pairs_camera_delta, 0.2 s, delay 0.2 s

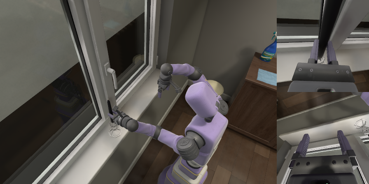R 149 1 1101, 1 66 75, -66 57 -49, 68. L -156 125 1092, -71 -28 65, 67 -57 48, 19. Camera 1122, -1 -66 -75

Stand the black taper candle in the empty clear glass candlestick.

R: position x=+0 y=+0 z=+0 rotation rx=+0.0 ry=+0.1 rz=+0.1 | L: position x=+2 y=+14 z=+16 rotation rx=-0.3 ry=+0.0 rz=+0.0 grip=-19
